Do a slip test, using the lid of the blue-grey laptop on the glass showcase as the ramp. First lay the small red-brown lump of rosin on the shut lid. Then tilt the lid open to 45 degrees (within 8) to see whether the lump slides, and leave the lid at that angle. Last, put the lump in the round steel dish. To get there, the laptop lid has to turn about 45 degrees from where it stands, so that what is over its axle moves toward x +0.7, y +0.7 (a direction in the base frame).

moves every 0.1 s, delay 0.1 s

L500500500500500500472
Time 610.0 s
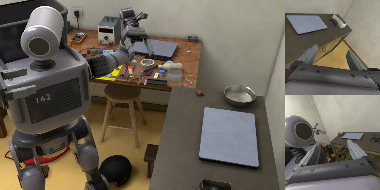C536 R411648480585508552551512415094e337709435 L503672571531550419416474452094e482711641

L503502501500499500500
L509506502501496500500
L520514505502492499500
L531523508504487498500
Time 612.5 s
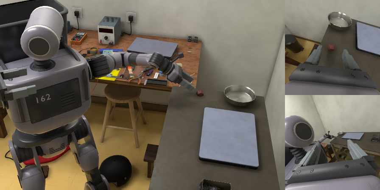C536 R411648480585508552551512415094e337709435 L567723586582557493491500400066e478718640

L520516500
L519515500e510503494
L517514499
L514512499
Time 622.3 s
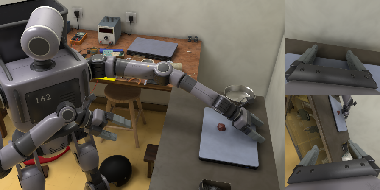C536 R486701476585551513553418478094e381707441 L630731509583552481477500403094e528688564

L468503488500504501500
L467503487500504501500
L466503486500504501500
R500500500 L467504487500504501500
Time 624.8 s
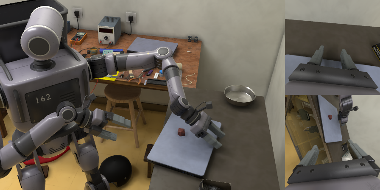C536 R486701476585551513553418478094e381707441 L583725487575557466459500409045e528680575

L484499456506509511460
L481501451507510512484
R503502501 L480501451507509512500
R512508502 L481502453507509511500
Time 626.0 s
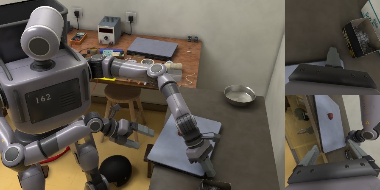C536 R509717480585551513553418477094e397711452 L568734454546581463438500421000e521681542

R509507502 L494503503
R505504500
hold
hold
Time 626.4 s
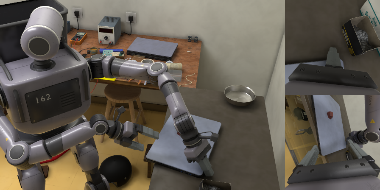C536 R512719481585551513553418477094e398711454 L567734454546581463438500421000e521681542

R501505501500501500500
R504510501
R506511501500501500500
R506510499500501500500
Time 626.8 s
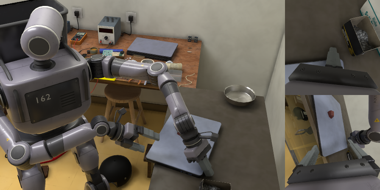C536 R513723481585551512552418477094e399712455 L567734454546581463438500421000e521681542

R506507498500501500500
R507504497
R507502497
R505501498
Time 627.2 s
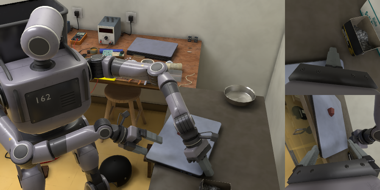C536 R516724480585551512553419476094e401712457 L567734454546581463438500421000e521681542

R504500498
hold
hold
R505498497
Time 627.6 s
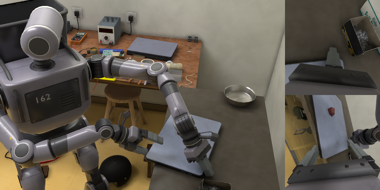C536 R516725480584552512554419476094e401712457 L567734454546581463438500421000e521681542

R506496496
R506494496
R505493496
R505493496
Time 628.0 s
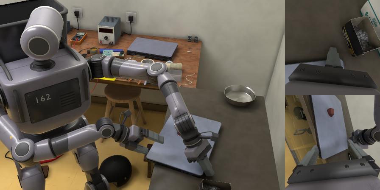C536 R516723480584553513554420476094e402711457 L567734454547580463438500421000e521681542

R505493496
R505492496
R504490497
R504488497
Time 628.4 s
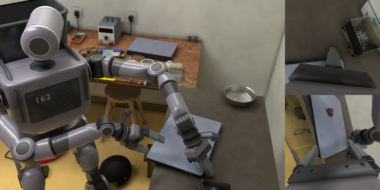C536 R517722480584553512555420476094e402710457 L568734454547580463438500421000e521681542

R504487497
R506487497
R506488498
R506490498
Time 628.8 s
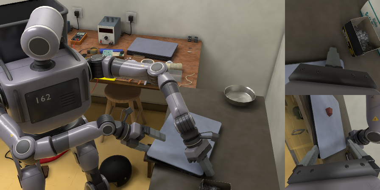C536 R518719479584553512554419476094e403708458 L568734454547580463438500421000e521681542

R505492497
R506493495502502497500
R505494494505503498500
R505494493508504498500
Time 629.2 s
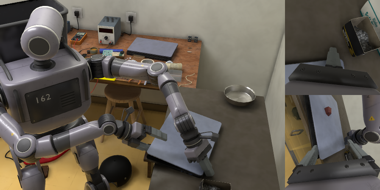C536 R519718478584553513554420472094e404707458 L568734454547580463438500421000e521681542

R506494491509505498500
R507496489512506498500
R508496486515508498500
R506498486516509498500
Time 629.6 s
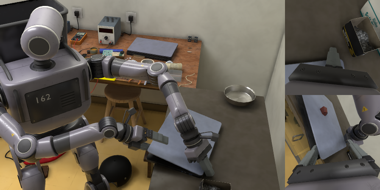C536 R520718475585551516552427455094e404708459 L568734454547580463438500421000e521681542

R505499487516509498500
R503501488516508499500
R502502489516508499500
R501504488516509499500
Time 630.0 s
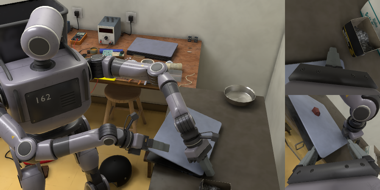C536 R521719471587547519546441434094e404712460 L568734454547580463438500421000e521681542

R500506489516509499500
R500508489516508500500
R500510488516508500500
R500510490516508500500
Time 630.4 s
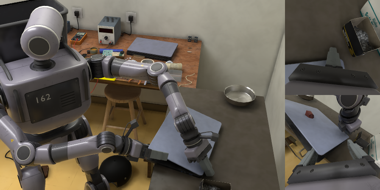C536 R521722467589542519538459417094e402716460 L568734454547580463438500421000e521681542

R498511493516508500500e497515504
R498511494516507500500e496516505
R498511495515506500500
R499506497510504500500
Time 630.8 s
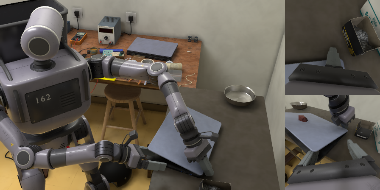C536 R520727464591537520528482406094e400722462 L567734454546581463438500421000e521681543

R499502499
hold
hold
R500504500
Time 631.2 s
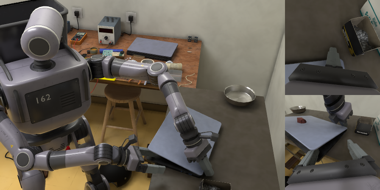C536 R520728464591537520527484405094e400723462 L567734454546581463438500421000e521681543

R500508500 L499502500
L499494500502501499500
R501508500 L501483500503503497500
L503468499504504495500
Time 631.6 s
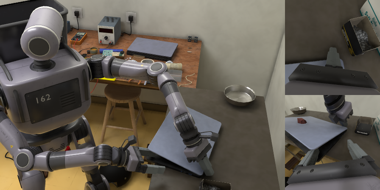C536 R520728464591535520527484405094e400724462 L567730454547580464437503423000e521680542

L505460499505505494540
L501461501507506492540
L496468506508507491540
L487481512508509490540
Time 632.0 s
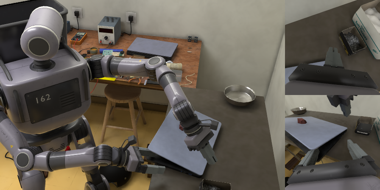C536 R520728464591535520527485405094e400724463 L567714455553578467431518430034e519672542

L480492518509510489516
L476498521510510489500
L475498521510510488500e503486520
L474498521510510488500e501486518
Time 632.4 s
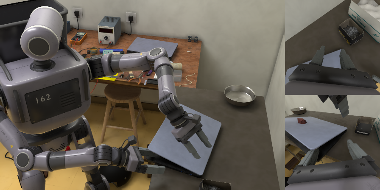C536 R520728464591535520527485405094e400724463 L557712464562572469427539445050e521667552

L474498521510510489500
L474499521510510489500
L475498521510509488500
L474498521511509488500
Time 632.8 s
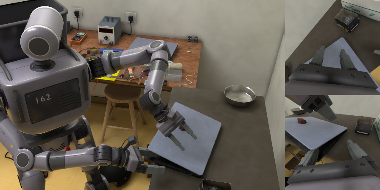C536 R520728464591535520527485405094e400724463 L545710473570564469429560463050e521662559

L474497519511510489500
L475498519510510489500
L477498519509509489500e496489506
L476498519509509489500
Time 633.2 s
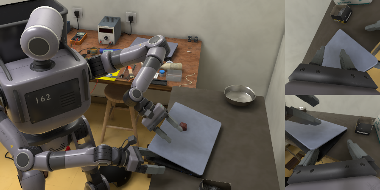C536 R520728464591535520527485405094e400724463 L534709482576556467437576483050e520659562

L474497519510510489500
L474498520511510489500
L474498519510510488500
L475499518509509489500
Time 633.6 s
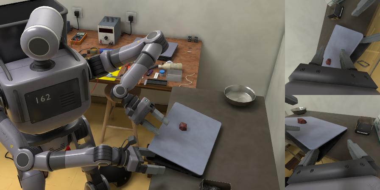C536 R520728464591535520527485405094e400724463 L522707490580547463451587504050e519655563

L478502517509508490500e492489492
L485512512507506493500
L494523505503503497500
L501529500501501499500
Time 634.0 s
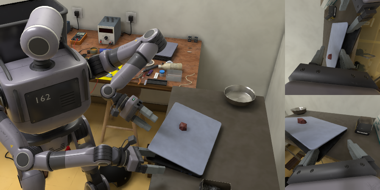C536 R520728464591535520527485405094e400724463 L515712496582542460462591516050e517653558

L506528498
L511521495
L514514494
L513509495
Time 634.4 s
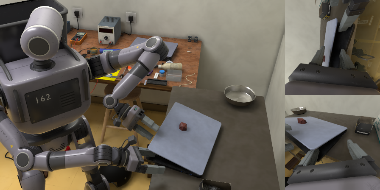C536 R520728464591535520527485405094e400724463 L519721494582541460462591517050e519659555

L510505496
L506503498e503505503
Le502504502
hold
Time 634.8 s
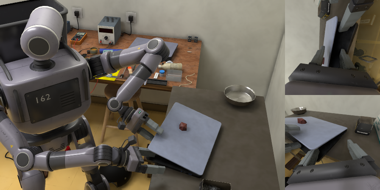C536 R520728464591535520527485405094e400724463 L521723493582541460462591517050e520660556

L500499499500500500496
hold
hold
L501501500
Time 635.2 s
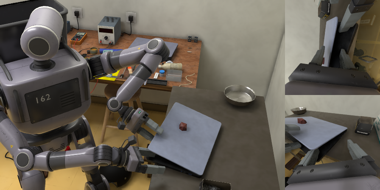C536 R520728464591535520527485405094e400724463 L521722493582541460462591517046e520660556

L501501500500500500496
hold
L501501500500500500496
hold
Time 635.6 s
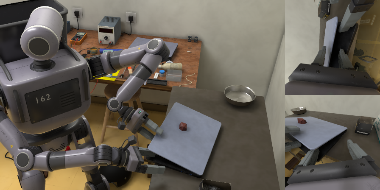C536 R520728464591535520527485405094e400724463 L521723493582541460462591517038e520660556

L501501500500500500496
hold
L500500500500500500496
hold
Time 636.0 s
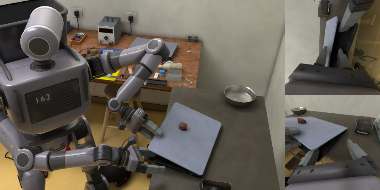C536 R520728464591535520527485405094e400724463 L521723493582541460462591517030e520660556

L501500500500500500496
hold
L501501499500500501496
hold
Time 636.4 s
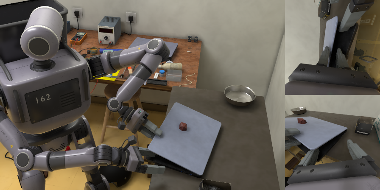C536 R520728464591535520527485405094e400724463 L521722493582541460462591516023e520660556

L500501500501500500496
hold
L500502500500500500496
hold
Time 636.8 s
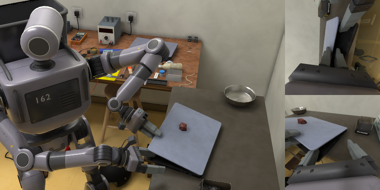C536 R520728464591535520527485405094e400724463 L521722493582541460463591517015e520660556

L500502500500500501496
hold
L500501500500500501497
hold
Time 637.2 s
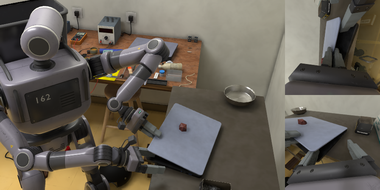C536 R520728464591535520527485405094e400724463 L521722493582541460462591517010e520660556

L500501500500500500497
hold
hold
hold
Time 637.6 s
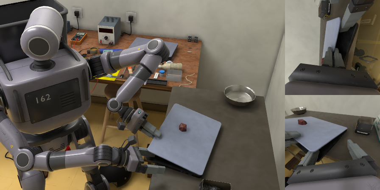C536 R520728464591535520527485405094e400724462 L521722493582540460463592517010e520660555

L501498500501500502500
L502495499501500504500
L503489499501500505500e504500516
L504485498502500505500e506503520
L505483497502500505500e505501520
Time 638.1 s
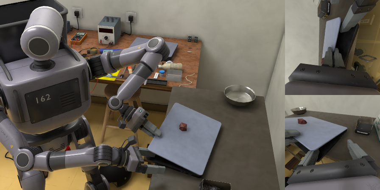C536 R520728464591535520527485405094e400724462 L522720492580545461459589519010e521661561

L506482497502500505500
L507482496502500505500e503499517
L508484496502500506500e504504515
L508484496502500506500e502502513
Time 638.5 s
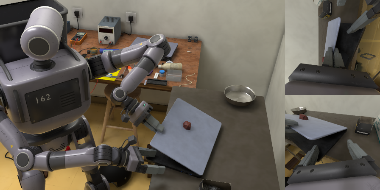C536 R520728464591535520527485405094e400723463 L524713492577552463452585522009e522661567

L509484495502500505500
L510484495501500505500
L511485495501500505500
L511485494502500505500
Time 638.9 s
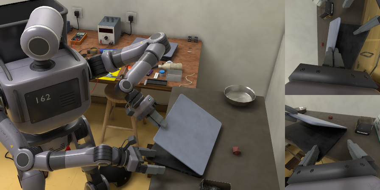C536 R520728464591535520527485405094e400724463 L527707490572560464446580524008e522660571

L512486494502500505500
L512486494502500505500
R501508500498500502500 L513487494502499505497
L513488493502499505500
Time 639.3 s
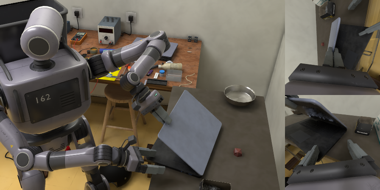C536 R520728464591535520527485405094e400723463 L531701489567566466440575527007e522659573

L514488493502500505500
L514489493502500505500
L513491493502500505500
L511494494501500504500
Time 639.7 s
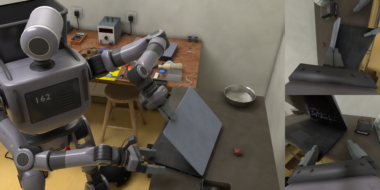C536 R520728464591536520527484405094e400723463 L535695487562572469434569530006e521658572

L509496495501500502500
R500508500
L504500497
hold
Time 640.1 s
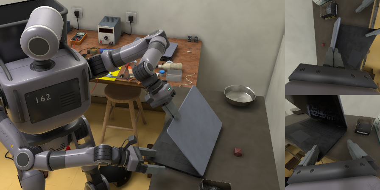C536 R520728464591535520527484405094e400724463 L537694486559575470432566531006e521658572

hold
R500504500 L504500498499500499504
R499499500
R494493499
R487487497
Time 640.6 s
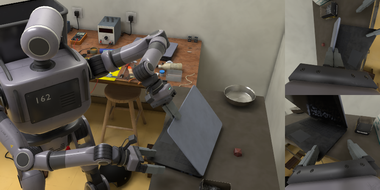C536 R519727464591537519527484405094e399723461 L537694486559575470432566531006e521658572

R475487494 L501501502500499499500
R465490492 L500501505
R461492492 L500502512500497499500
R461492493 L499503519499496498500
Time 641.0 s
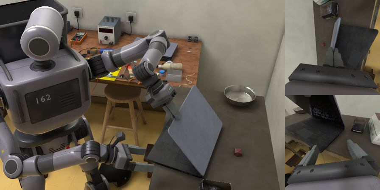C536 R505722461591537519527483405094e388727454 L537694487560575470432567530006e521658573

R460491492 L498503521499495498500
R460490491 L498503519500495499500
R467491493 L499503518500495499500e500500511
R477494496 L499504519500495499500
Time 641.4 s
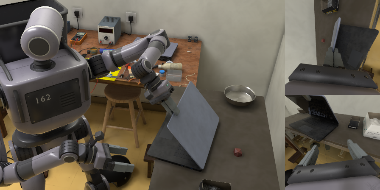C536 R489718457591537519527483405094e374730448 L536694495562573472432568526006e522659579

R488497498 L499504520500494499500
L498504520500494499500
L499504516
L499503511500497499534
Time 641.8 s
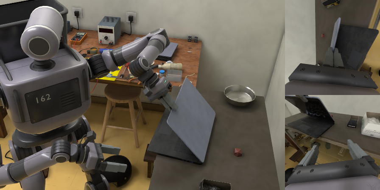C536 R486717457591537519527483405094e372730447 L536695502565572475431569523006e522661584

L500503506
hold
hold
hold
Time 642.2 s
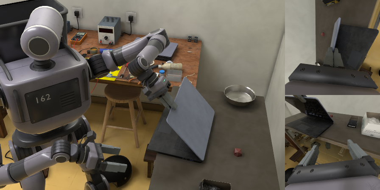C536 R486717457591537519527483405094e372730447 L536695503565572476431569522036e522662584

L500501500500499500500
L499500500
L497497501
L494493502
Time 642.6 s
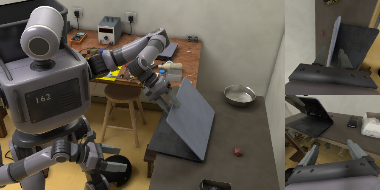C536 R486717457591537519527483405094e372730447 L535695504565572476431569521040e522661584

L489488503
L486485504
L488487503
L491491503
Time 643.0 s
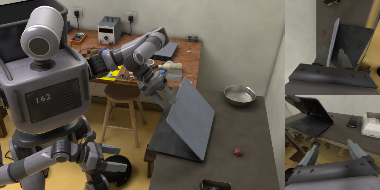C536 R486717457591537519527483405094e372730447 L530690505565572476431570521040e521659584

R500500500 L496496502
hold
hold
R500499500 L500499499
R500495500e501498502 L500495500e498492500
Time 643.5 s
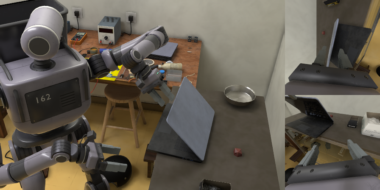C536 R486717457591537519527483405094e372730447 L529688505565572476431569521040e521658584

R500487500e501490502 L500487500e498484501
R500479500e501482501 L500479500e499479500
R500475500e501478499 L500476500e500478499
R500475500e501477499 L500475500e500478499
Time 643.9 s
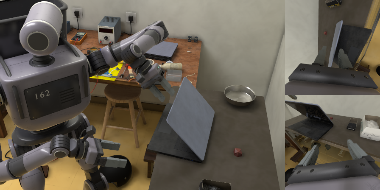C536 R486707457591537519527483405094e373723447 L529679505565572476431569521040e520650584

R500479501e500479500 L500479500e500479500
R500484500e498482501 L500485500e501481500
R500494500e498490501 Le501489500
hold
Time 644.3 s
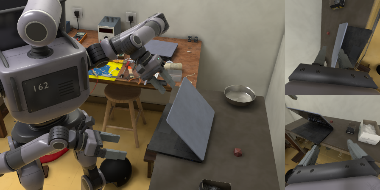C536 R486702457591537519527483405094e372715448 L529673505565572476431569521040e520642584

hold
L500499500
hold
L500499500500499500526
